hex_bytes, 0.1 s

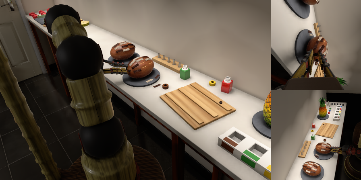R -125 572 1079, 90 35 27, 35 -94 4, 21. Base. Camera 1510, -6 55 83, 99 11 0

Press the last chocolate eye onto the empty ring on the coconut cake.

7FE8017B8800800800D82800800800
